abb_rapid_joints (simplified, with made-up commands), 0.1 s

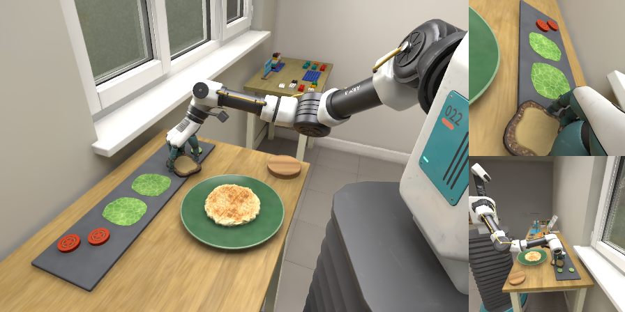R joints 20 44 75 71 -75 -53, 481 -465 26, 1 1 -100, 76 65 1, 51, tips 15 2 126, 15 93 127, 6 44 66, -10 42 59, -22 41 54. Torso joints 424. Base. Camera 318 292 582, 1 -82 -57, -100 -2 2
MoveAbsJ [20.3,44.1,74.6,70.7,-75.0,-53.0], v10, fine, tool0;
g_MoveTo 51.1;
Set_thumb [15.1,2.2,125.7];
Set_index [15.1,92.8,126.8];
Set_middle [6.1,43.7,66.2];
Set_ring [-9.7,41.7,59.3];
Set_little [-21.6,40.8,53.7];
Set_torso [424.4];
Set_base [0.0,0.0,0.0];

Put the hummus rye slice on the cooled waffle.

MoveAbsJ [22.3,44.3,71.8,74.8,-82.2,-65.0], v200, fine, tool0;
Set_thumb [15.2,1.9,125.7];
Set_index [15.1,92.1,126.9];
Set_middle [6.0,43.7,66.1];
Set_ring [-9.9,41.1,59.6];
Set_little [-20.9,40.0,54.5];
Set_base [-0.2,0.1,0.0];
